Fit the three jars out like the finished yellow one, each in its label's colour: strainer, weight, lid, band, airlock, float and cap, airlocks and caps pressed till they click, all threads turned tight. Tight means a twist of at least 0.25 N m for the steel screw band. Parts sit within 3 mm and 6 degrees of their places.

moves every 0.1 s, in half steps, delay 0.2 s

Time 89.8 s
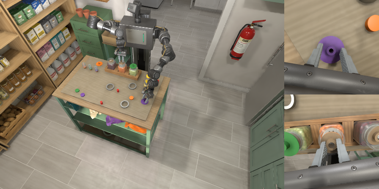C553 R447791570497599487403500523024e394698593 L504823474467593482451500587042e556741541

R498518501
hold
R500502500500500500507 L500500500
hold
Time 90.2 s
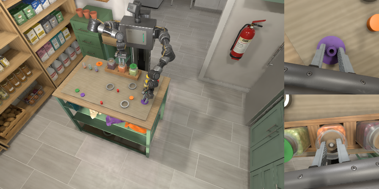C553 R447797570497599487403500523024e394702590 L503824474467593482451500587023e556742541

hold
hold
L500498500
L500484500
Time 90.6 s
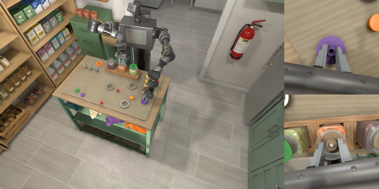C553 R447798570497599487403500523031e394703589 L503824474467593482451500587021e556742541

R501496502 L498464501
R501484502e502482511 L495430507
R498466501 L491404514500502500500
R490442506500502500500 L481386524500504500500
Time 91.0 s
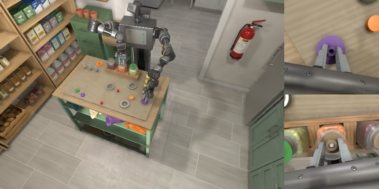C553 R447797570497599487403500523031e394702590 L503821474467593482451500587021e556740541

R476430513502502499500 L470388539500506500500
R447444525504504499500 L456402556
R421470537504504499511 L445420571500504500500
R399490545504504499500e405500561 L436440585502506499500
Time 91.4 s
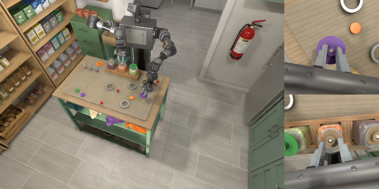C553 R445787571497599487403500523031e391696596 L500801478467593482453500588021e557727544

R390500550504504499500e397510568 L430456590502506499500
R386504551507506499500e397518574 L425474597500506500500e489468512
R386506551507506499500e399526579 L424486598501506502500
R389506552506504500500e411520590 L425494600501506502500
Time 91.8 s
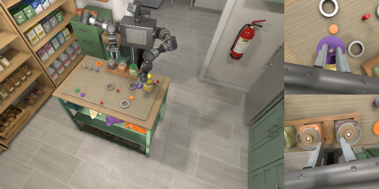C553 R427784579498599490403500526042e373695608 L488788494467593483456500590021e558717547

R389510552506504500500e419518599 L426494598501506502500
R390520550506506500500e422532594 L425494600500506500500
R394534549506506498500e426552583 L425494600500506500500
R403556544506506498500 L424496598502506499500
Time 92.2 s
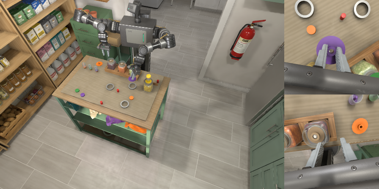C553 R404785590498600494404500529042e355700626 L473786514466593484459500591021e554713549

R414576538506504500500 L424498598502506499500
R434594528504504502500 L424496598501506502500
R455602521504504502500 L425496597501506502500
R474596512 L428494597500506500500
